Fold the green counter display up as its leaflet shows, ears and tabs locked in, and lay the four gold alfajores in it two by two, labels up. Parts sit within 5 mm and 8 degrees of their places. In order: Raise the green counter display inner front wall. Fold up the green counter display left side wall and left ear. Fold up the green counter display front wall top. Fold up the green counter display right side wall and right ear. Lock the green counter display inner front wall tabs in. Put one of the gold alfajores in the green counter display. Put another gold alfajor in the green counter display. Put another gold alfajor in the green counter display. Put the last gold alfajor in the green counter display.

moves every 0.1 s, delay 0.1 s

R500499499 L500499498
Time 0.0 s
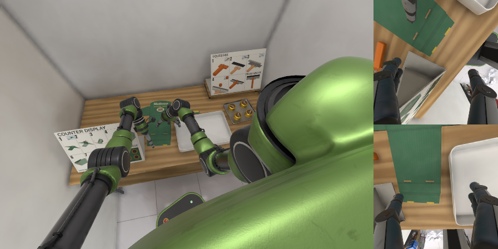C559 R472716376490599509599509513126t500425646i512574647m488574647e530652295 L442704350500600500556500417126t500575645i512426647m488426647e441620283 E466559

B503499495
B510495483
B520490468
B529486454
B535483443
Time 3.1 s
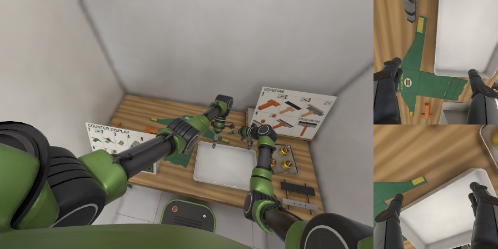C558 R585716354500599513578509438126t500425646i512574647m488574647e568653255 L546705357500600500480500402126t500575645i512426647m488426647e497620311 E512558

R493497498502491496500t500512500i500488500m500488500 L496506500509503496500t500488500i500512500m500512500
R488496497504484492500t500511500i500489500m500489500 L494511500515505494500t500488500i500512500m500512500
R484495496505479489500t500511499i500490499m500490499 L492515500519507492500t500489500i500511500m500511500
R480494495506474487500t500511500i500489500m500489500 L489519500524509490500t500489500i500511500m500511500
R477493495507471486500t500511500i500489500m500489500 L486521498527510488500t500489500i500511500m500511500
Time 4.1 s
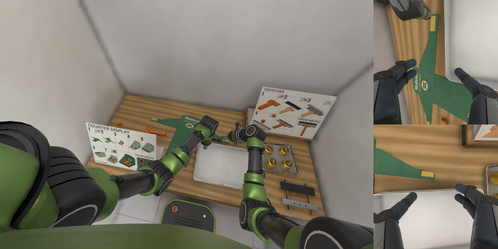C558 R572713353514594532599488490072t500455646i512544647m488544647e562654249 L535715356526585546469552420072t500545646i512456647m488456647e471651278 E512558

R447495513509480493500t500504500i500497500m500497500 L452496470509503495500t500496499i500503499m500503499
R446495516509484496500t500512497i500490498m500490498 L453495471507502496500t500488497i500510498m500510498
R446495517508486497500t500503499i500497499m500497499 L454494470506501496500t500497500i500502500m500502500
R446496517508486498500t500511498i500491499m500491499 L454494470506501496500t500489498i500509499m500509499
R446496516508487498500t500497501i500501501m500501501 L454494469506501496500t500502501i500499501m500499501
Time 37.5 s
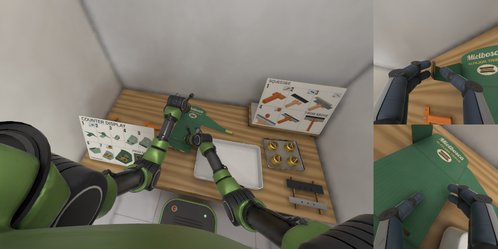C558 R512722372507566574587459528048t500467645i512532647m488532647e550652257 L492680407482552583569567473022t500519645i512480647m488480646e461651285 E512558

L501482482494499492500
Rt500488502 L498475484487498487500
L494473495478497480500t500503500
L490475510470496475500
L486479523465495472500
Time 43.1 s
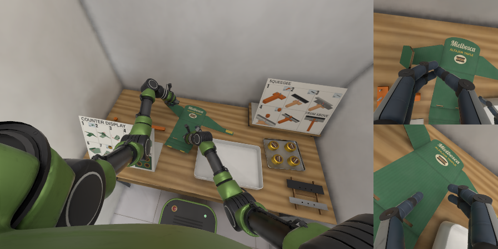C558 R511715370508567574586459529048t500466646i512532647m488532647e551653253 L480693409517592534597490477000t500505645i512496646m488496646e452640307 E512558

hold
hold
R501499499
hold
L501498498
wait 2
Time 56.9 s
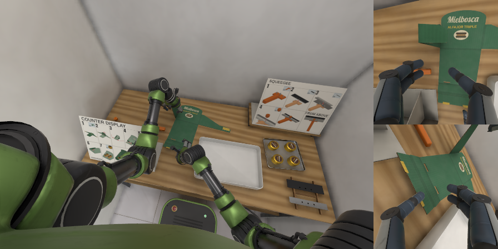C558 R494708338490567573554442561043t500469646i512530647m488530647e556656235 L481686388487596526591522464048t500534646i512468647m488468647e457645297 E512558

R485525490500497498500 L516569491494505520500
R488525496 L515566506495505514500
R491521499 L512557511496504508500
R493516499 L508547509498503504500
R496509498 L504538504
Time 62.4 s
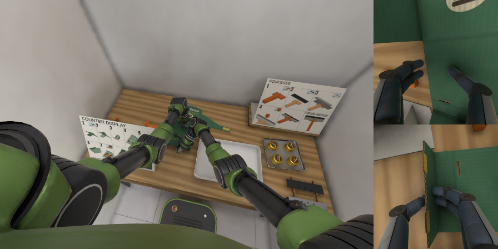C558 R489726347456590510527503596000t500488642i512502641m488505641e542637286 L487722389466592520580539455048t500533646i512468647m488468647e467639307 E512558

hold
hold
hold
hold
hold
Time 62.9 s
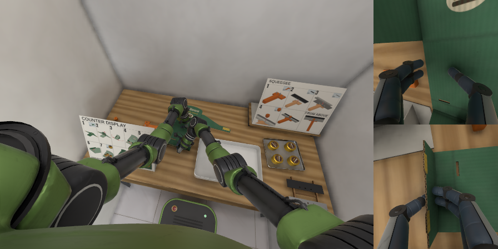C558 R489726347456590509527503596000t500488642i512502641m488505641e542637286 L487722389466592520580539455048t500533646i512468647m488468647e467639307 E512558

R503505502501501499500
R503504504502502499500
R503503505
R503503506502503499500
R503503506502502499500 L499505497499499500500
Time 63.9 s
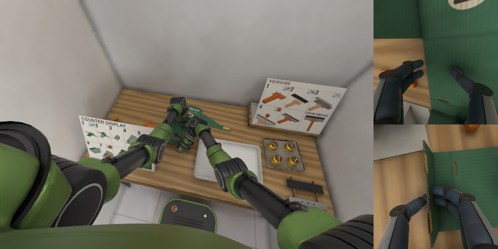C558 R489724348458590514530499595000t500488643i512503642m488505642e542640282 L487722388469593519583537458049t500535646i512468647m488468647e466639306 E512558

R505485511506502506500t500498500i500501499m500501500 L498506496500497498500
R506486513506503508500t500498500i500503500m500503500 Lt500508501
R507487515508503509500t500498499i500505500m500505500
R508488516508503509500t500497500i500508502m500508502 L499505497
R508489517509504509500t500489501i500518504m500516503 Lt500507501
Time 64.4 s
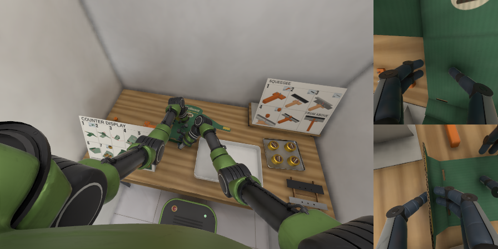C558 R491718353450584524534494594009t500481643i512506641m488508642e546643278 L487723388471594518585534460049t500535645i512468647m488468647e465640305 E512558

R508491517509504508500i500514504m500512504
R508493517508505506500t500487501i500516503m500514503
R507495513508505503500t500491501i500510502m500510502
R502495499509507500500t500490500i500511501m500510501 Lt500506501
R498493482511509497500t500495500m500507500
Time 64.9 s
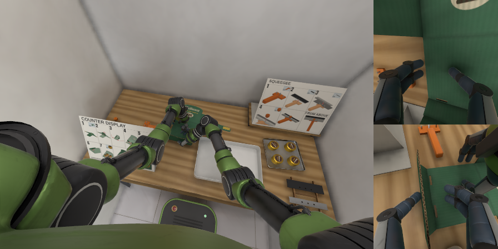C558 R494715360445576536541486590047t500461645i512526646m488526646e549645276 L486723388471594518585534460049t500534645i512468647m488468647e465640305 E512558

R497488466512511496500
R500479459512511496500t500502500
R514467462511510497500t500504500m500501500 Lt500506501
R528458472510509496500t500505500
R545462492507510493500t500506500
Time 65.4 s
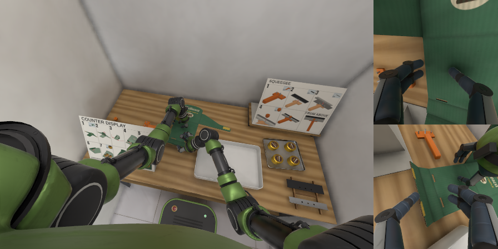C558 R498705347457570556553469579054t500460645i512532646m488531646e554655247 L487723388471594518585534460049t500534645i512468647m488468647e465640306 E512558

R556472511506512489500t500506500 L499505498t500505501
R563481525504514487500t500505500 L500505503
R566486530504514486500 L501504507
R567489532503514485500 L502504512
R568493532503515483500 L503502514
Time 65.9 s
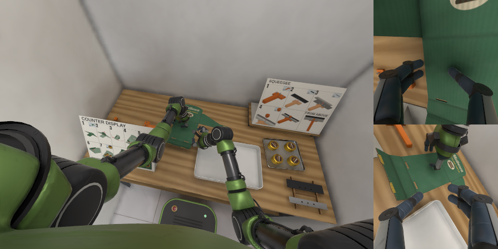C558 R520696354477571566559456568048t500467645i512532646m488531646e557656244 L487723390471594517585534460048t500533645i512468647m488468647e466638308 E512558

R568497532502515481500 L502498510
R568502530501515479500 L501490505
R568509527500514477500 L500476497501502505500
R568513524500514476500 L500462487501504509500t500501501
R566516520500513475500 L497455471500506511500t500496500
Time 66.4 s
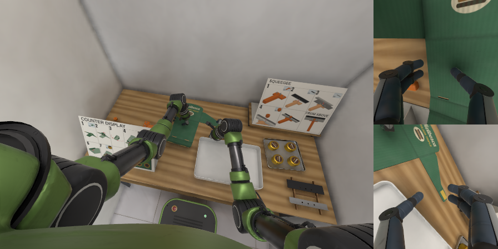C558 R549696366511571569556438555048t500467645i512532646m488531646e557654249 L488718391469593518584536459053t500538646i512468647m488468647e467636309 E512558

R563517518500513476500 L493457456499506512500t500495499
R552516515499511480500 L489468444499505510500
R539513512499508484500 L487480440498504507500
R524508508499505490500 L487490447498502505500
L489495459
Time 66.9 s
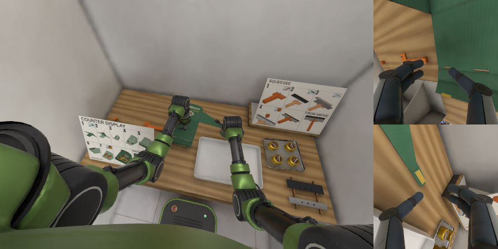C558 R572703373542564565544423547048t500467645i512532646m488531646e558652259 L484705371458588520574546452048t500533646i512468647m488468647e463649287 E512558

L493497474499501502500
hold
hold
hold
hold
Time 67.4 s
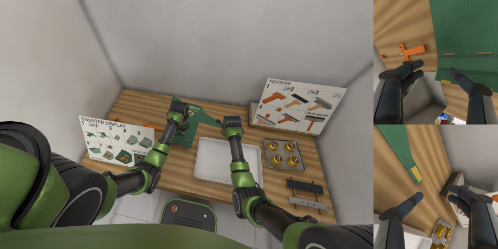C558 R573703374544563564543423547048t500467645i512532646m488531646e558652260 L482704365457588520573547451048t500533645i512468647m488468647e462651282 E512558

hold
hold
R500499498 L499500498
hold
R500499498
L500500499
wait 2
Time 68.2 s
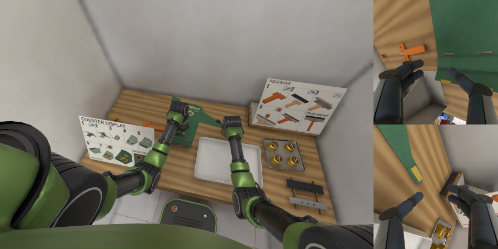C558 R573703374544563564543423547048t500467645i512532646m488531646e558652259 L482704365457588520573547451048t500533645i512468647m488468647e462651282 E512558

hold
R500503500 L497505490502497499500
R501507501 L495511482504495498500
R502511502 L493516474505494497500
R502513503 L492518472505495497500
R502517505 L492518474
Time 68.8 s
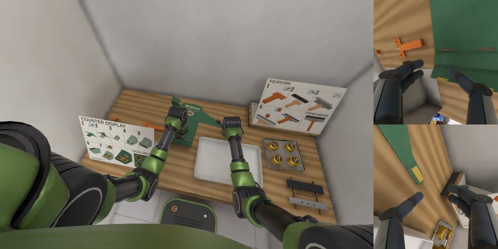C558 R574706374544563564543423547048t500467645i512532646m488531646e558652260 L480708359458588521577547457048t500533645i512468647m488468647e459653276 E512558

R502520506 L493518478502498499500
R502521506 L495517483
R502521506 L496517487
R502519505 L497517490
R502516503 L498515491
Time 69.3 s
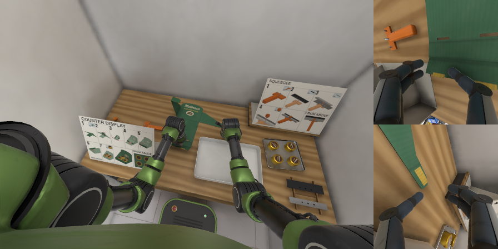C558 R575715377544563564543423547048t500467645i512532646m488531646e558650265 L478716351458588522578547460048t500533645i512468647m488468647e455655266 E512558

R501512502 L498513493
R501509501 L498511493
R500506501
hold
hold
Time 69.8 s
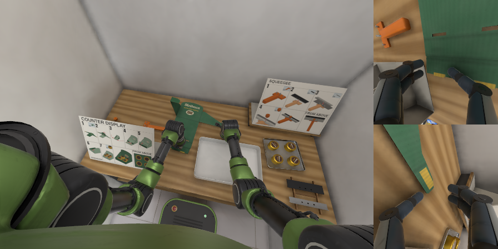C558 R575719379544563564543423547048t500467645i512532646m488531646e559649267 L477720349458588522578547460047t500532645i512468647m488468647e455656264 E512558

hold
R500499499
hold
L500501499
L500503499
L499505499
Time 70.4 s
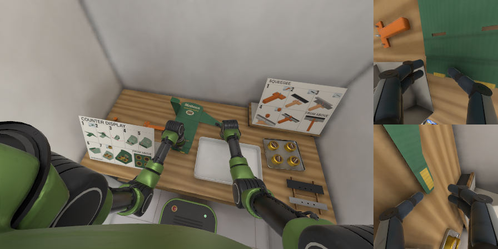C558 R575719379544563564543423547048t500467645i512532646m488531646e559649267 L477721349458588522578547460047t500532645i512468647m488468647e455656264 E512558

L499505499t500502501
L499505499
Lt500502501
hold
hold
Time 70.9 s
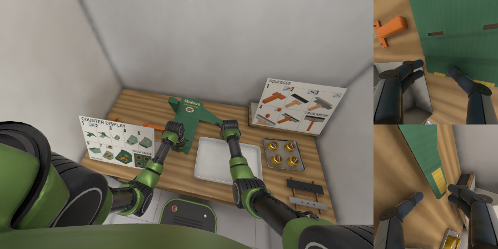C558 R575719379544563564543423547048t500467645i512532646m488531646e558649267 L477722349459588522578547459047t500532646i512468647m488468647e455656264 E512558

R503500504506509505500 Lt500503501
R506500509510517509500 L499501500
R508500514510517508500 Lt500504500
R508500516507511505500 L499500500
R505500512 L499496500
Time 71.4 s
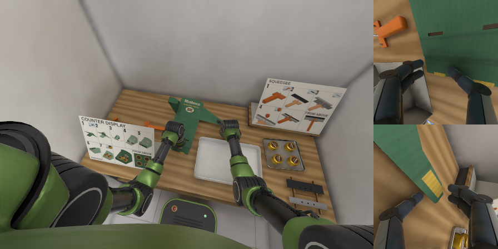C558 R578719383549561562555423532048t500467645i512532646m488531646e559648270 L477722349459588522578547459047t500532645i512468647m488468647e455656264 E512558

L499490500
L499482502
L501477505t500503501
R500499499 L506473514502501500500
R500500499 L514471524504504498500
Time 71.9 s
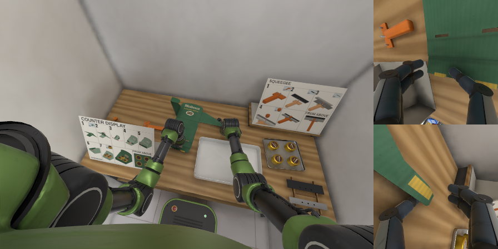C558 R578719384549560563556423530048t500467645i512532646m488531646e559647272 L478715351459588522578547459051t500536646i512468647m488468647e455655265 E512558

R500501500 L526474536511509495500t500498500
L538480544517514492500t500497499
R500501500 L546485549522517490500
L550488551524519489500
L552493551525519488500
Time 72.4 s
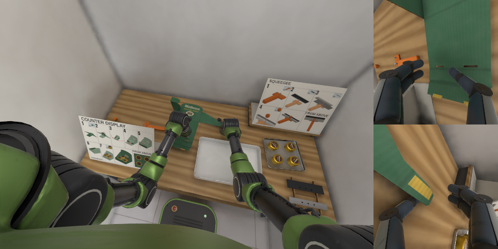C558 R578720384549560563556423530048t500467645i512532646m488531646e559647272 L493707370474584548575549456048t500533645i512468647m488468647e459654271 E512558

L553498552524519487500
L552506551523519487500
R500500500 L552512550522519487500
L548518546520517487500
L543521541518515488500
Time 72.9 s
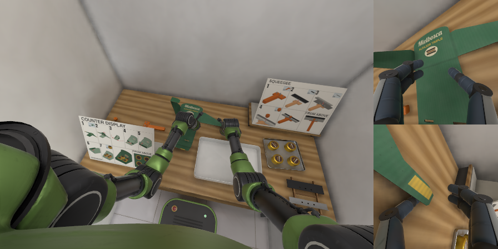C558 R578720385549560563556423530048t500467645i512532646m488531646e559647272 L513709390501568573572550453048t500533645i512468647m488468647e462652278 E512558

L531525530513511491500
R500498499 L519528518509507494500
L509529508
R499497499 L503528502
R496492500500498501500 L500519500
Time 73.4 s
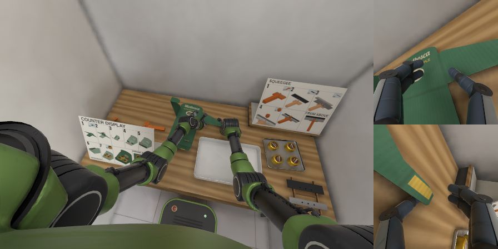C558 R578720385549560563556423530048t500467645i512532646m488531646e559647272 L524719400517555582571550451048t500533645i512468647m488468647e468647290 E512558

R491486502501495501500
R485482504501490502500 Lt500502501
R480481507501485503500
R477485509501480504500 Lt500505502
R475490511502477505500
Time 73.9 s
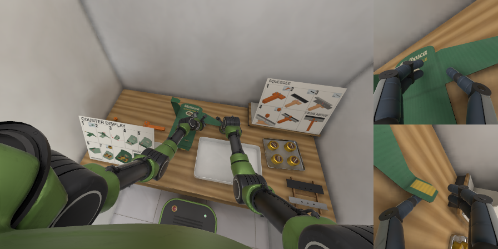C558 R573715387540561569554424536048t500467645i512532646m488531646e559648271 L525722401518554582572550451044t500529645i512468647m488468647e469646294 E512558

R474497511502475506500 Lt500507502
R473502511502475506500
R476508509501478505500 Lt500507501
R480513507500483504500
R484515504500489502500 Lt500508501
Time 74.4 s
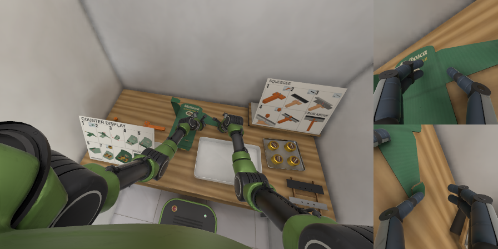C558 R561716392509561579544427552047t500467645i512532646m488531646e560646274 L525722401518555582572550451045t500531646i512468647m488468647e469645293 E512558

R488515503
R492511501
Lt500509501
Rt500499501 Lt500509500
R499501499t500498501
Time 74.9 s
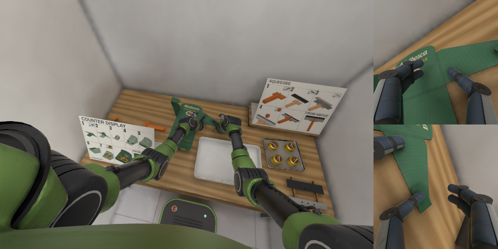C558 R558719393504561579542427554045t500469645i512532646m488531646e560645276 L525722401518554582572550451046t500531645i512468647m488468647e469645293 E512558

Rt500497501 Lt500509500
Rt500496501 L499504497t500509501
L499501497
Rt500495501 L500496497t500510501
L493489492
Rt500494501 L482481483t500508501
L469475471495497503500t500502501
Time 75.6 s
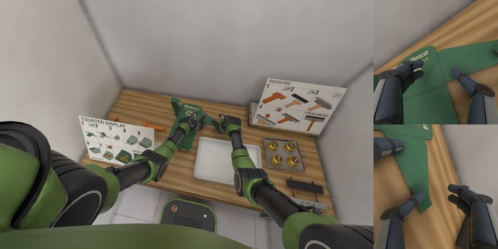C558 R558719392504561579542427554045t500469645i512532646m488531646e560645276 L523721400517555582571550451055t500540646i512468647m488468647e468646292 E512558

L459473461488490507500t500494500
R500498498500500499500t500493500 L452473454481484511500t500492499
R500494498499499498500 L449475451477480514500
R501488496499499496500t500493500 L448478450475478515500
R501482495498499494500 L450483450475478516500
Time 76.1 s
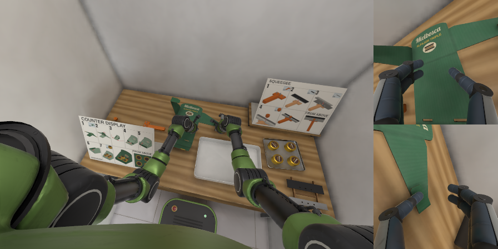C558 R558718392504562578541427555049t500465645i512532646m488531646e560645276 L506711383498572569574548452049t500534645i512468647m488468647e460653275 E512558

R498479490498499493500 L453489451476478515500
R492480484498499494500t500501500 L457496452478480513500
R488488480499499496500t500504500 L461502453480482511500
R485498480t500505500 L464508454481484510500
R488509486 L469513458484486508500
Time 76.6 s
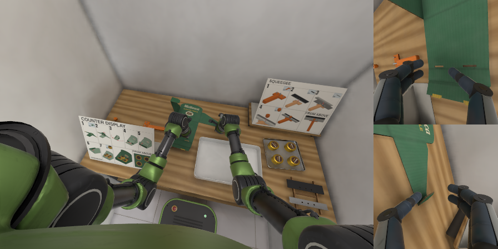C558 R556712387508563577534426558050t500464646i512532646m488531646e558648270 L487709363468586539577547458048t500534645i512468647m488468647e457655269 E512558

R492516494 L475515464487489507500
R497517501 L482518471491493505500
R499515503 L489520479
R499510502 L493520485498498501500
L496519488
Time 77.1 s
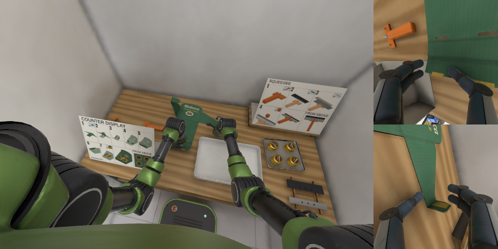C558 R553718386508563577534425557048t500467646i512532646m488531646e557648268 L478716350458588521579547460048t500533645i512468647m488468647e455655265 E512558

L498516491
R500500499 L499513494
L499509497
L499506498t500501501
hold
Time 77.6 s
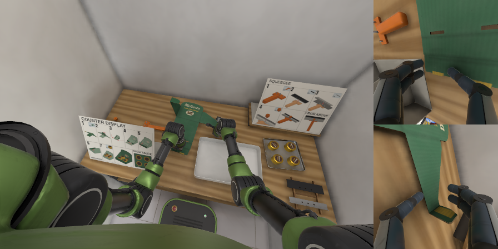C558 R553719386508563577534425557048t500467646i512532646m488531646e557648269 L477721347458588521579547461047t500532645i512468647m488468647e454656263 E512558

Lt500502501
hold
hold
R501500499500511499500
R502501500501523499500
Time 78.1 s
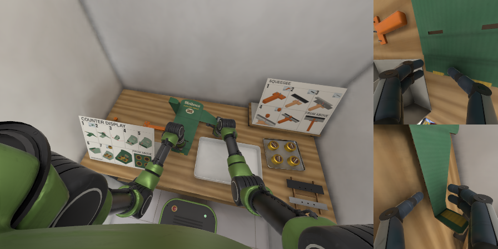C558 R554719386510563577535425557048t500467646i512532646m488531646e557648269 L477722347458588521579547461047t500532646i512468647m488468647e454656263 E512558

R503502502501530499500
R504502505501530499500 Lt500503501
R505501510501521499500
R505501512
R504500510 L498495500500502500500t500503500
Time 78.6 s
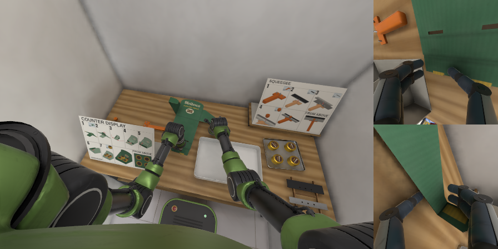C558 R556720388536562570551424541048t500467646i512532646m488531646e554646274 L477722347458588521579547461047t500532646i512468647m488468647e454656263 E512558

L496490501500503500500
R501499501500501500500 L497482504
L500477508502501500500
L504475519508493497500
L507479530515485493500t500499500
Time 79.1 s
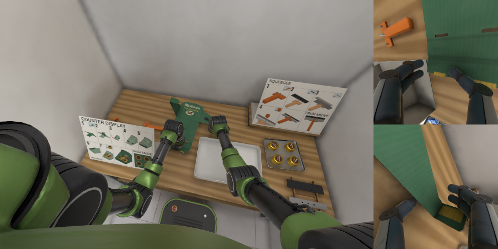C558 R557720390538562569551424540048t500467646i512532646m488532646e554644277 L477716349459588523579547460050t500535646i512468647m488468647e454656263 E512558

L509488539523478488500t500498500
L510500541527476486500
L508514534524480488500
R501497498 L506524524519486491500
R502488498 L504529513512492495500
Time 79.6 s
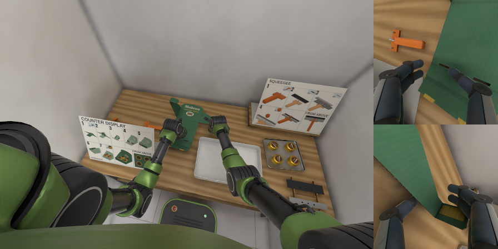C558 R557720390538562569551424540048t500467646i512532646m488532646e554644277 L480716365464585539592539500048t500533646i512468647m488468647e454656263 E512558

R501477499 L502528505
R492463502501499501500 L501520501
R481454505501498502500
R468453510503494505500 L499506498t500502500
R458458514504490508500
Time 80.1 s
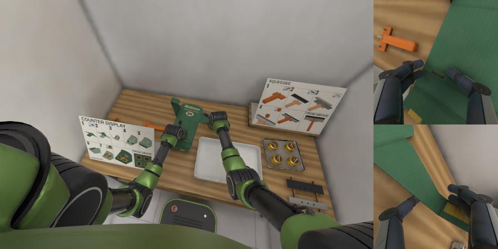C558 R552706392534562571552425540050t500465646i512532646m488533647e553645275 L481723368464583543593537505044t500530645i512468647m488468647e454656263 E512558

R449470517506485511500 Lt500505501
R444481519507482514500t500502499
R442497520508481515500m500498500 Lt500506501
R443511519508482515500t500501500m500498500 Lt500507501
R449522516508487511500m500498500
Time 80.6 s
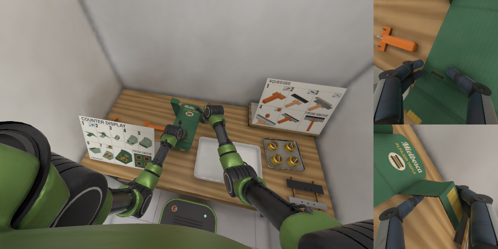C558 R529700400505558581555430546047t500468645i512532646m488532647e550643279 L481723368465583543593537505045t500530645i512468647m488468647e454656263 E512558

R456528512508493506500 Lt500508502
R466528508507498502500t500499500
R475526504506501500500t500498500m500501500 Lt500509502
R482523503505502499500
R486521502504502499500t500497501 Lt500509502
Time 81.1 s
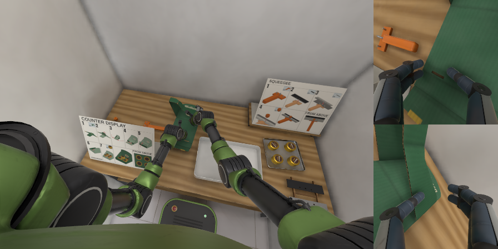C558 R515710404499550586556428542046t500468645i512532646m488532647e545638286 L481723368465583543593536505046t500531645i512468647m488468647e454656263 E512558

R491514501503501499500 Lt500510502
R495507500
Lt500511501
R501499499
R508491498498499501500 Lt500511501
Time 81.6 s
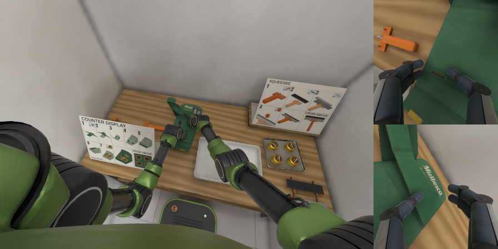C558 R512714405500548588556427540048t500467646i512532646m488532647e543635289 L481723368465583543593536505046t500531645i512468647m488468647e454656263 E512558

R517482496496498501500 Lt500512501
R526475493494497502500
R532474489493496502500
R533477488494497502500
R531483488496497502500t500500499 Lt500512502
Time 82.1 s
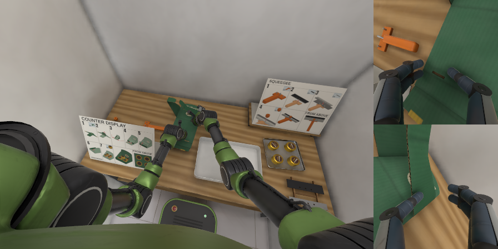C558 R522706402496555584555432547049t500466646i512532646m488532647e549641281 L481723368465583543593536505046t500532645i512468647m488468647e454656263 E512558

R526490489 Lt500513502
R521495490499499500500t500501500
R517498491499500500500 L500505498
R513498490
R511499485 Lt500514501
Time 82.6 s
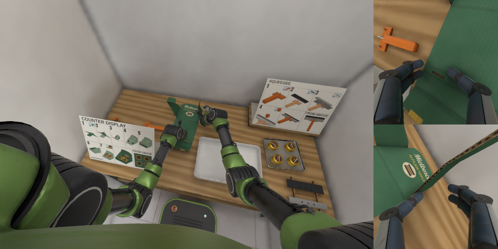C558 R530703398494556582555433550048t500467646i512532646m488532647e553644277 L481723368465583543593536505047t500532645i512468647m488468647e454656263 E512558

R507498479499501501500
R501491470496505503500
R496483465492510506500t500504500i500496500m500496500
R493472470485518511500t500504499i500498500m500497500 Lt500515501
R493464480479524516500t500503500i500497500m500497500
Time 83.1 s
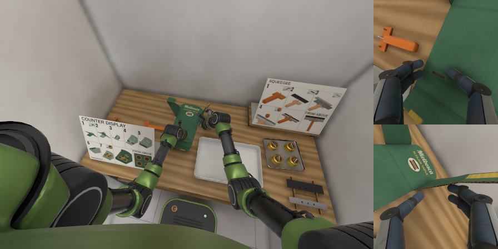C558 R531699387498563578564441549043t500470646i512530646m488530647e554650266 L481723368465583543593537505047t500532645i512468647m488468647e454656263 E512558

R494458490475529519500t500505499i500497500m500497500 Lt500515501
R495458496474531521500t500509498i500493499m500493499 Lt500515501
R496460502476532521500t500499500i500499500m500499500
R498464507478533521500t500497501
R499469514482535521500 Lt500516501
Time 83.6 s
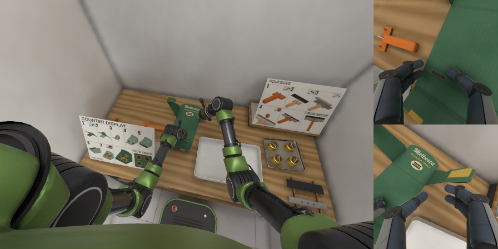C558 R529683384505586551594478528036t500473645i512526646m488527646e554645276 L481723368465583543593537505047t500532645i512468647m488468647e454656263 E512558

R501474521484537521500
R503479528487538521500t500499500
R504484533489537520500
R505494532493528515500i500502501
R506504528496517509500
